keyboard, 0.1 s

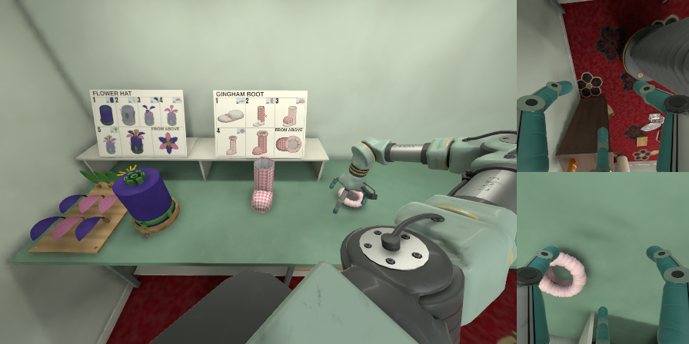R 353 546 473, 0 100 2, -98 0 21, 138, tips 0 -77 147, 67 38 147, -66 38 146. L -483 340 -66, 0 100 0, 91 0 42, 100, tips 0 58 147, 50 -29 147, -50 -29 146. Base. Head -40 40. Camera 631, 0 64 76, 100 0 0

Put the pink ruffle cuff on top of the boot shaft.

R> d15 f1 w14 e2 L> x1
